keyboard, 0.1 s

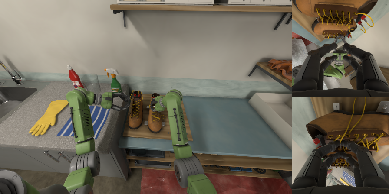R 61 558 528, -29 78 55, -4 57 -82, 0, tips 18 -8 147, 18 8 147, -18 5 147, -18 -6 147. L -112 471 471, 84 45 30, 1 -56 83, 14, tips 19 15 147, 18 -15 147, -18 -15 147, -18 15 147. Base. Camera 723, 0 67 74, 100 -1 0

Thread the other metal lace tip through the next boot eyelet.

R> a2 L> x1
